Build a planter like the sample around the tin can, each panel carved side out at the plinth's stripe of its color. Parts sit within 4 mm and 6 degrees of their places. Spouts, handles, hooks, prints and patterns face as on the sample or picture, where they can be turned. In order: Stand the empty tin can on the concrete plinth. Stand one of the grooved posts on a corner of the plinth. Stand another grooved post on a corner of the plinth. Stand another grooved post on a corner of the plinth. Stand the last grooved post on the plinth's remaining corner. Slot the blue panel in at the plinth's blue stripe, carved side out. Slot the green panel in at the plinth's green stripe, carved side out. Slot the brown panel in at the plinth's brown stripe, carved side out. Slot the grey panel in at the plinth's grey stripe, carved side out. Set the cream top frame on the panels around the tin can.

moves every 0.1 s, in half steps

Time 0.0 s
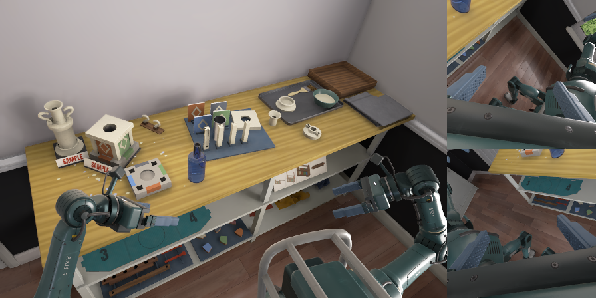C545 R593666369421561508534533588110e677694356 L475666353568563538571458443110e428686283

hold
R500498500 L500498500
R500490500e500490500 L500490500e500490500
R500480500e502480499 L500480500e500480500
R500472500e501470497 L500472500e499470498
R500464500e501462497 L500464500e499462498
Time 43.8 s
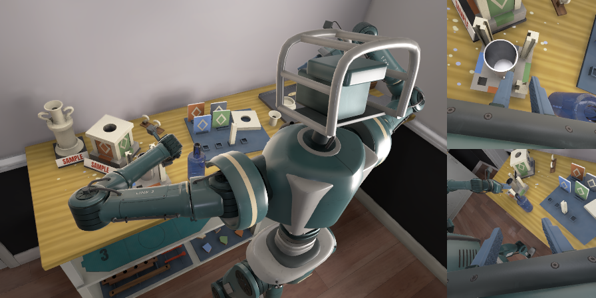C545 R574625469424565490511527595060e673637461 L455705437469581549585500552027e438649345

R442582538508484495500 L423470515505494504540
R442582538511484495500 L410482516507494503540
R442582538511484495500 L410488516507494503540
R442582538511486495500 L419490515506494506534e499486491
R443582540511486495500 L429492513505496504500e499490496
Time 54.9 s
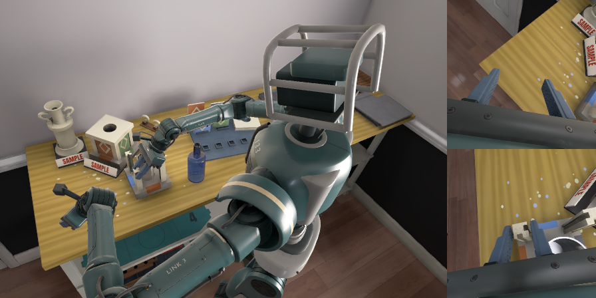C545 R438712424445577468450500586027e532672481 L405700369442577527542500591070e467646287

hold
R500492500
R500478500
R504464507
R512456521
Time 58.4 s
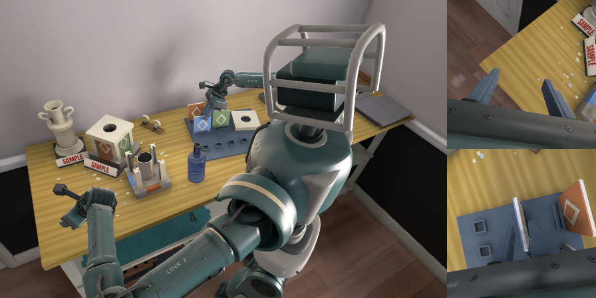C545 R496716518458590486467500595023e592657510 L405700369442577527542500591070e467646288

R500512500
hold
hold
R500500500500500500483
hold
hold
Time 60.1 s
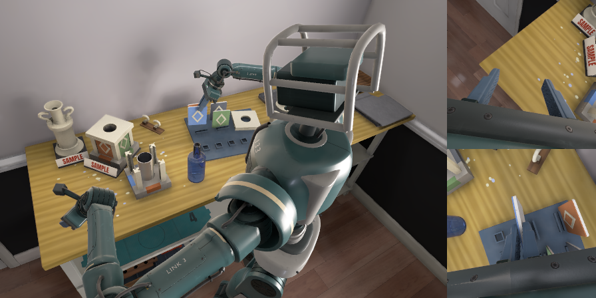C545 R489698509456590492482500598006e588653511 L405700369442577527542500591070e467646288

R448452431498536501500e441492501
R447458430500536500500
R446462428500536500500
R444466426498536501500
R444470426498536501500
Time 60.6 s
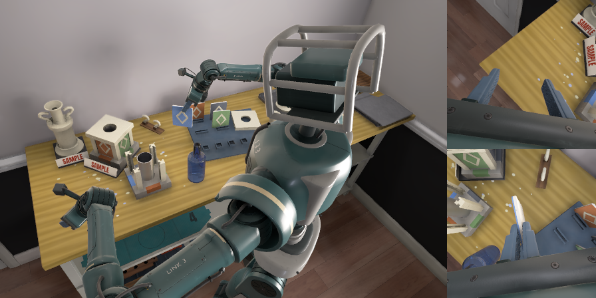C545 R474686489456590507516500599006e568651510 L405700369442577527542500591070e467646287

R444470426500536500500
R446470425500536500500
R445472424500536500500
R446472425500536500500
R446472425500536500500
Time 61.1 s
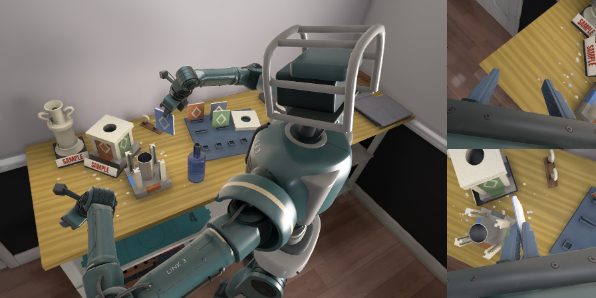C545 R460679471461590520545500589006e540648498 L405700369442577527542500591070e467646288

R445476424498536501500
R445478424499536503500
R445482424501536502500
R447486423500534500500
R446496421500534500500
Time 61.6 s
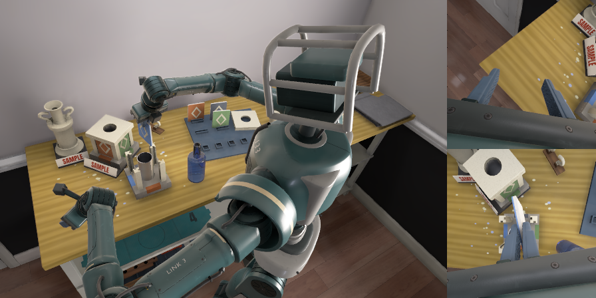C545 R444673448471590533575500566006e518642474 L405700369442577527542500591070e467646288

R448508424501532502500
R458524437501522502500
R470538455499512503500
R483540478498506501500
R493532493
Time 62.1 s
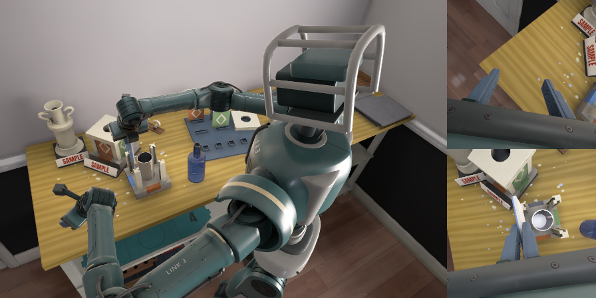C545 R434680433478590538586500550006e509642452 L405700369442577527542500591070e467646288

R500518500
R500506500
hold
hold
R502504499
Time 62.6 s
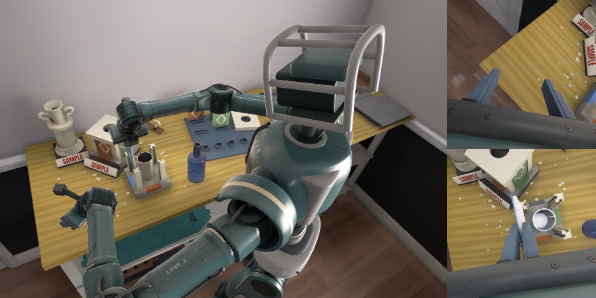C545 R434683433478590537586501550006e509643452 L405700369442577527542500591070e467646287

R502510499500502500500
R500514500
R499512498
R500512500
R500512500
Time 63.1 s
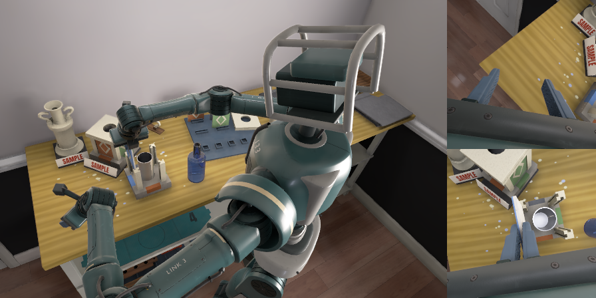C545 R434686433478590538587500550006e509645451 L405700369442577527542500591070e467646287

hold
hold
hold
R502514499
R502530499
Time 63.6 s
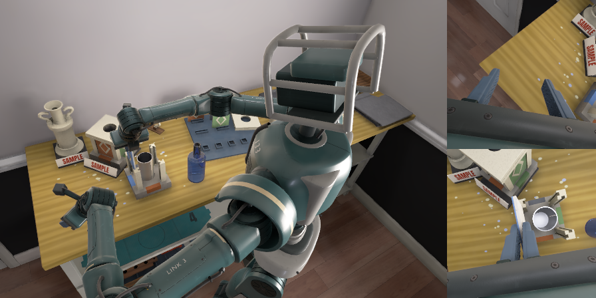C545 R434688433478590538587500550006e509646452 L405700369442577527542500591070e467646287

R500540500
R500544500
R502548499
R502548499
R500548500
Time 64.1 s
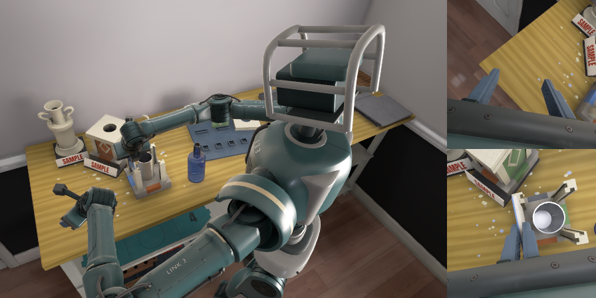C545 R434701433478590538587500550006e510652451 L405700369442577527542500591070e467646287

R500546500500498500500
R500538500
R503528501
R502522499
R500518500
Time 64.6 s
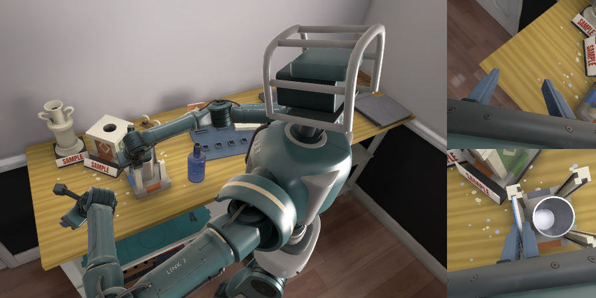C545 R434710433478590537586500550006e511657450 L405700369442577527542500591070e467646287

R500512500
hold
hold
R500504500499500498506
hold
hold
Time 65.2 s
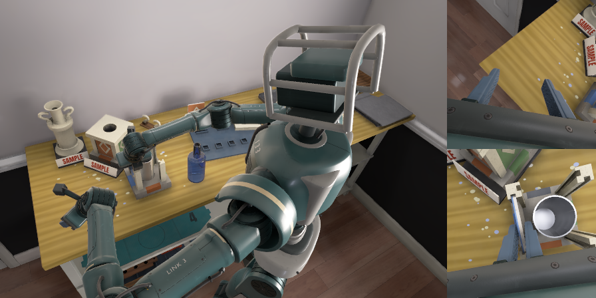C545 R434712433478590537586500550012e511658450 L405700369442577527542500591070e467646287

hold
R500496500
R500484500
R502470503
R519464521500498500500
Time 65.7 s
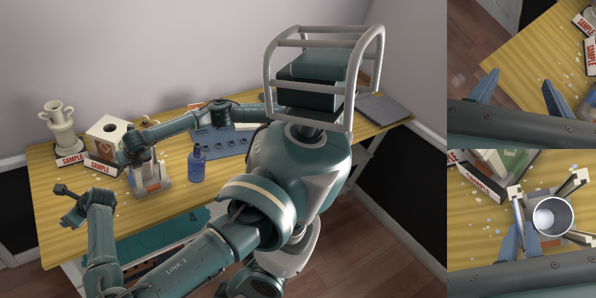C545 R434710433478590537586500550012e511656451 L405700369442577527542500591070e467646287

R535466542500494500511
R551480567496484498500
R566494581495476496500
R571504583494470494500
R570508581496466493500
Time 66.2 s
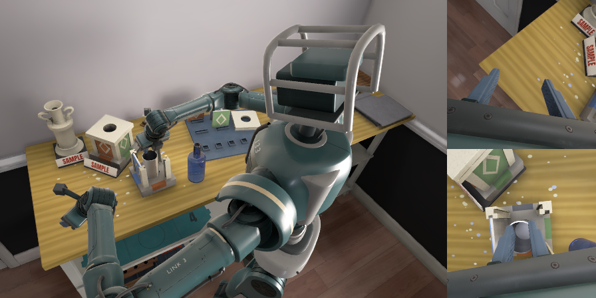C545 R448704450473592530576501565023e523657479 L405700369442577527542500591070e467646288

R570508581496464493500
R571508583496464493500
R571508583496464493500
R570506581496466493500
R570506581496466493500
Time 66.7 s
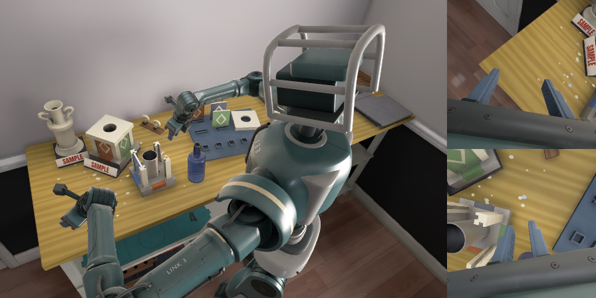C545 R468706473470594517550500587023e549657502 L405700369442577527542500591070e467646287

R570506581497464492500
R570506581497464492500
R570506581497466492500
R571506583499466491500
R571506583499464491500
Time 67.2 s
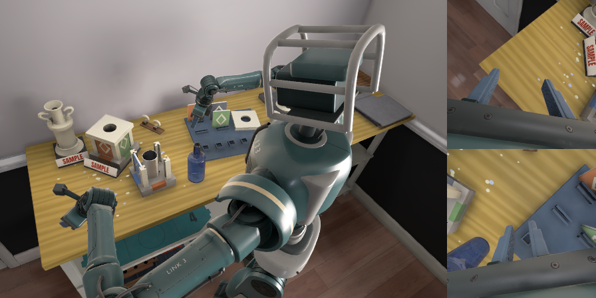C545 R487707495473596505519500598023e575653511 L405700369442577527542500591070e467646287

R571506583499464491500
R573506581500464493500
R573506581500464493500
R571506583500466493500
R565504577501472494500
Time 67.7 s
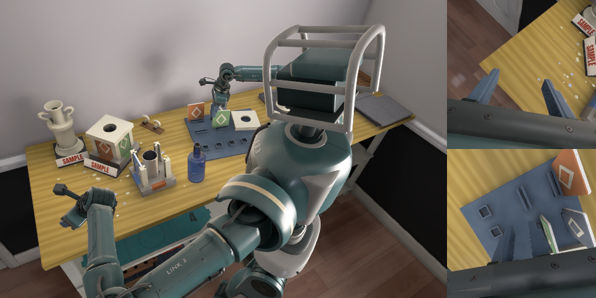C545 R507709518480598496486501599023e593650512 L405700369442577527542500591070e467646287

R558504570502480496500
R543504551502490496500
R529502533501496497500
R513500516
R503500505
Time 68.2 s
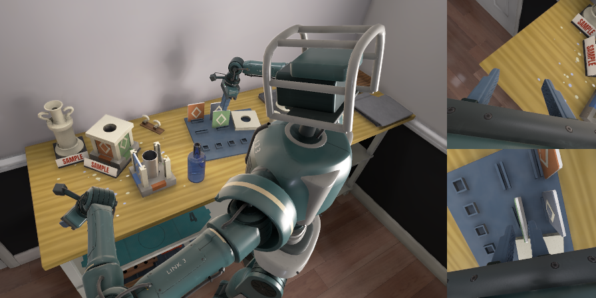C545 R517710530482598495476500597023e599648511 L405700369442577527542500591070e467646287

hold
hold
R499510498
R496522498
R497528499
R497528499
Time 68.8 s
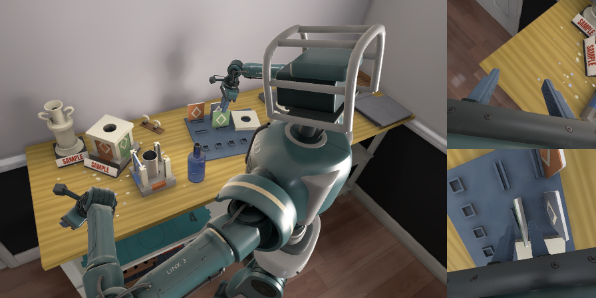C545 R517713530482598495476500597023e598649511 L405700369442577527542500591070e467646287

R500526500
R500522500
hold
R500504500
R500500500503500501483
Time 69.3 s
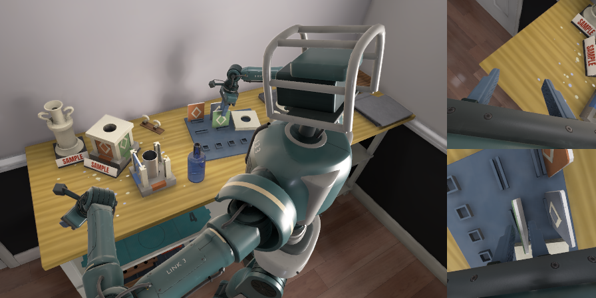C545 R517718530482598495476500597023e597651511 L405700369442577527542500591070e467646287

hold
R500500500500500500500
hold
hold
R500500500500500500497
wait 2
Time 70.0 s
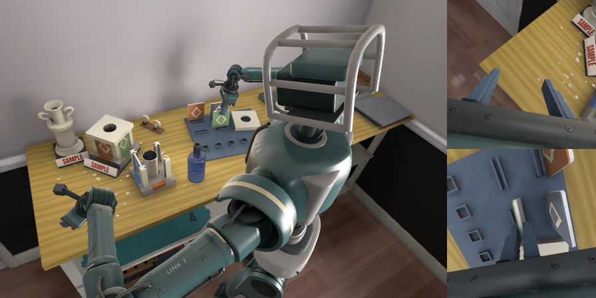C545 R517718530482598496476500597007e598651511 L405700369442577527542500591070e467646287

R500486500
R500470500
R495450496500496500500
R488438486500492500500
R476434470500482500500e486480504
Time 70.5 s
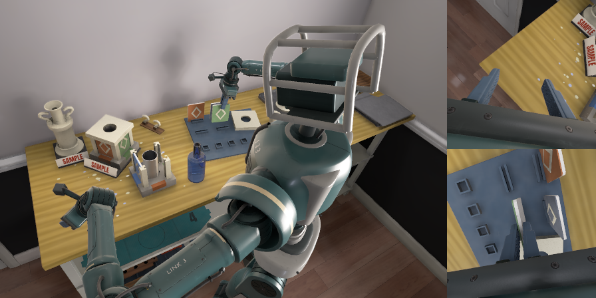C545 R515706528482598495472499596007e598648511 L405700369442577527542500591070e467646287

R466436455500470500500
R461444449500464500500
R460456447500462500500
R458462446498462501500
R458464446498462501500
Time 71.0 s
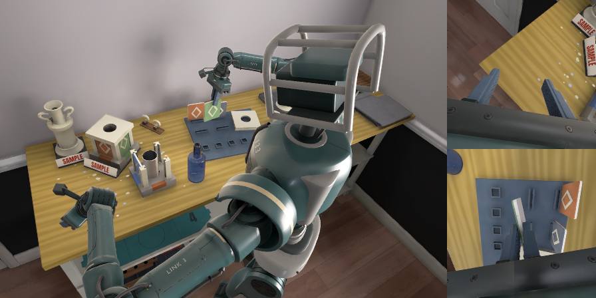C545 R504693513485598490440499580007e589646512 L405700369442577527542500591070e467646288

R458468444500462500500
R457470442500462500500
R455472443499462498500
R457474445500462500500
R457476442500462500500
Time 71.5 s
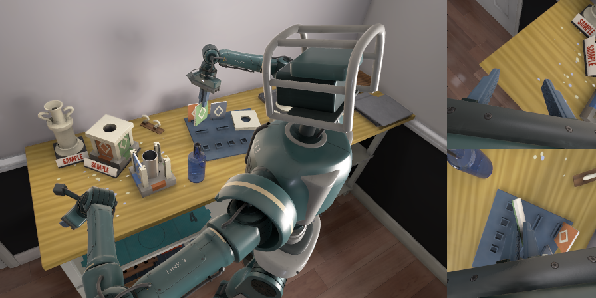C545 R493685498490598485415499553007e574645512 L405700369442577527542500591070e467646288

R457478442500462500500
R454476441498462501500
R456478440498464501500
R457478442500464500500
R455478443500462500500
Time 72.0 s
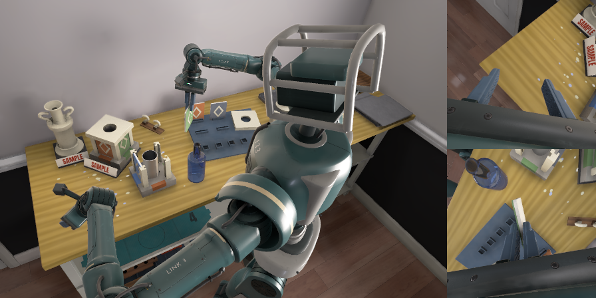C545 R481679481496598482402500520007e556643507 L405700369442577527542500591070e467646288

R454480441500462500500
R457480442501462502500
R457482442501462502500
R454484441500462500500
R453486440500462500500
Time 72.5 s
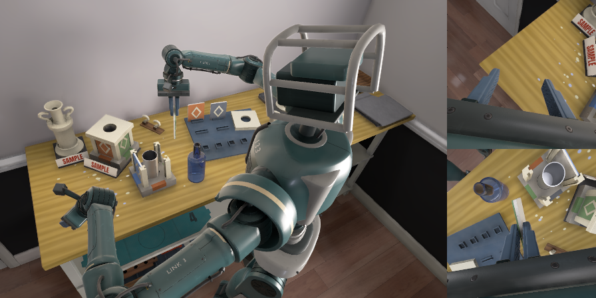C545 R468674465503598483401500483007e538640497 L405700369442577527542500591070e467646288

R456492440500462500500
R454498441498464501500
R454504441498464501500
R458522446501470502500
R465538454501478502500
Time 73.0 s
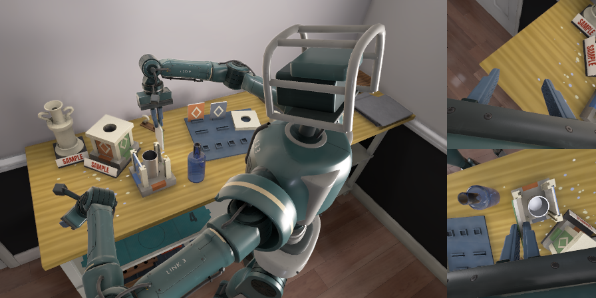C545 R456677450508598484412499453007e523638482 L405700369442577527542500591070e467646288

R479542471500488500500
R491534489
R499520498
hold
hold
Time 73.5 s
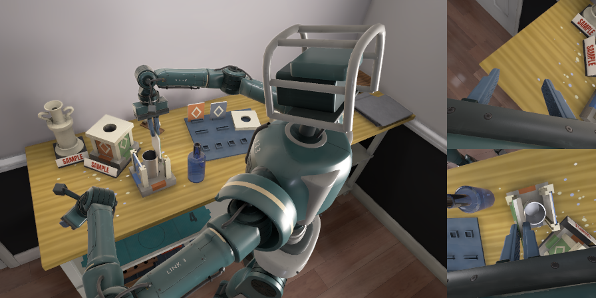C545 R454683447508598484414499450007e520641478 L405700369442577527542500591070e467646288

hold
R508500509500498500500
R515502516502496499500
R518502520502494499500
R517502518
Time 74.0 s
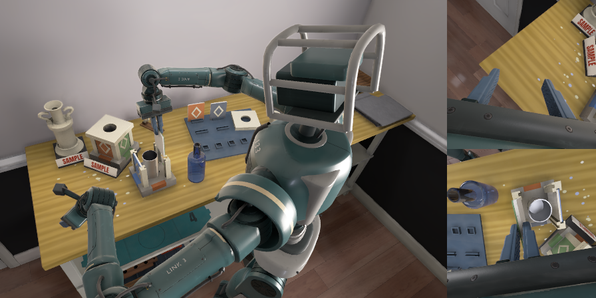C545 R457683450509599486415500447007e522642481 L405700369442577527542500591070e467646287

R511502509500498500500
hold
R500498500
hold
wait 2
R500506500
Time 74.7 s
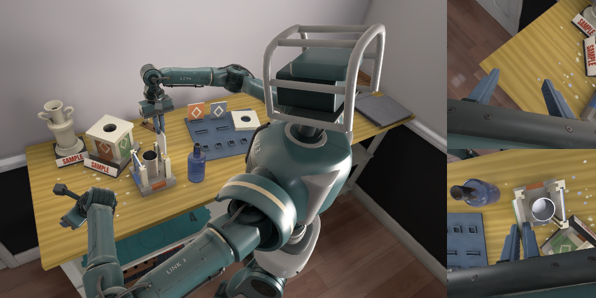C545 R458684451509599486415500447007e524642482 L405700369442577527542500591070e467646287

R499512498501500497500
R500514500
R500512500
R500508500
hold
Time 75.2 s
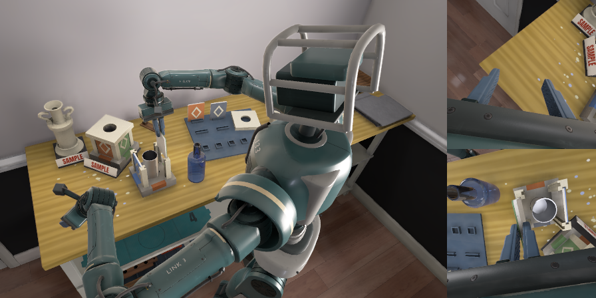C545 R458687451510598486415501447007e523643482 L405700369442577527542500591070e467646287

R500500500
hold
R500502500
R500514500
R500528500
R500538500
R500544500499500503500
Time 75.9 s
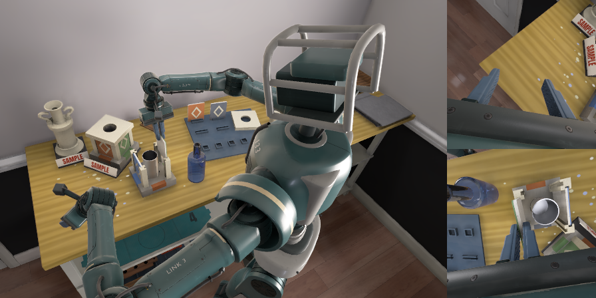C545 R458692451510598486415501447007e523646482 L405700369442577527542500591070e467646288

R503546501
R502546499
R500548500
R500546500
R500538500500498500500
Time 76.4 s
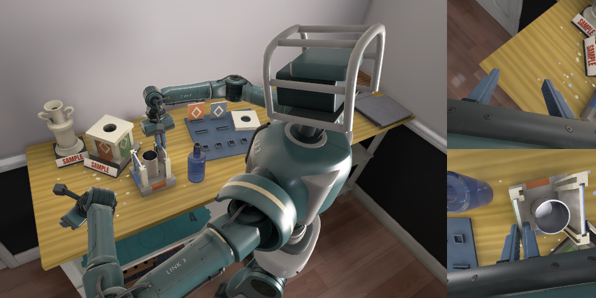C545 R458706451509599486415500447007e525653482 L405700369442577527542500591070e467646287

R500528500
R500524500
R500518500
R500510500
hold
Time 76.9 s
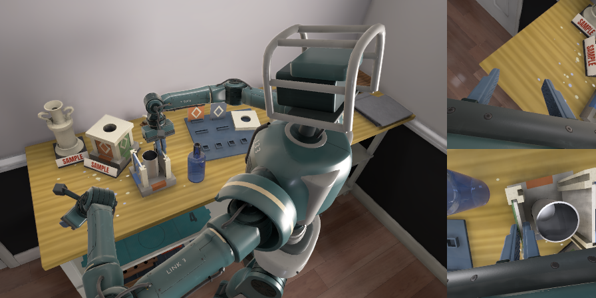C545 R458711451510599486416500446007e525655481 L405700369442577527542500591070e467646287

hold
R502500499500500500505
hold
hold
hold
R498494501
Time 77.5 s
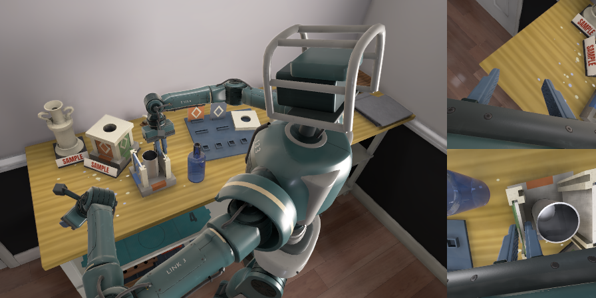C545 R458711451510599486416500446012e525655481 L405700369442577527542500591070e467646287

R498478501
R500456500
R502436503500502500500
R507428517499510498500
R515432541495522496500
